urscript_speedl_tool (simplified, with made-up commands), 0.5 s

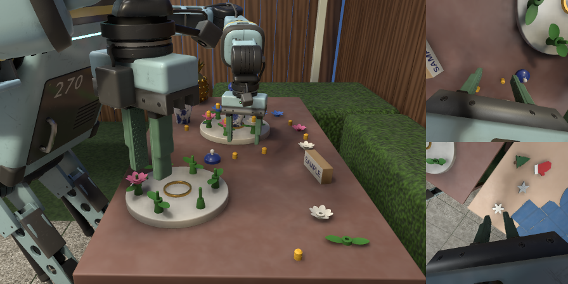R -72 180 353, 0 100 0, 79 0 -62, 27. L 79 370 865, 0 100 0, -97 0 26, 62. Base. Camera 461, 0 40 92, 100 1 0

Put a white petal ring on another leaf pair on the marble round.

right: speedl(in_tool([0.000, 0.000, 0.000, 0.00, 0.00, 0.00]), a=5)
right: rq_move(192)
left: speedl(in_tool([-0.166, -0.152, 0.037, 0.01, 0.02, -0.07]), a=5)
left: rq_move(110)
set_base([0.000, 0.000, 0.000])
